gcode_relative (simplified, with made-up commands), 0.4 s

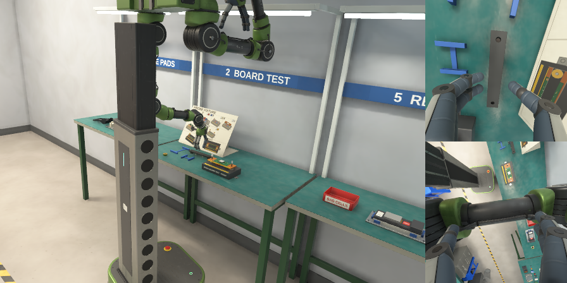R 266 -213 1620, 0 0 -100, 100 0 0, 126, tips 0 -75 146, 12 74 147, -12 74 147. L 466 254 863, 0 0 -100, 97 26 0, 42, tips 0 30 145, 12 -29 147, -12 -29 146. Base. Camera -719 -1320 1572, 60 73 -32, 79 -61 6

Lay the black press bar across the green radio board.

T2 G91 G1 X-0.5 Y-1.9 Z-21.2
